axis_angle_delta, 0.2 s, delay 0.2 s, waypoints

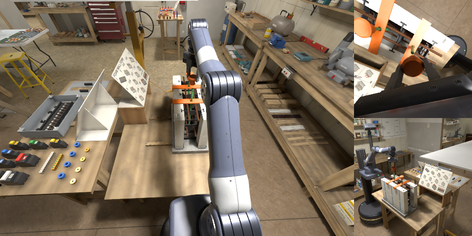R 674 53 516, 0 0 -100, -69 -72 0, 48. Base. Head -1 48. Camera 21 152 919, 67 -2 -74, -2 -100 0

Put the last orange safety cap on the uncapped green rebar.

position: 0.4 -0.7 -0.9; rotation: -0.21 0.83 -0.52 0.1; gripper: 3.9
head: 0.1 0.0
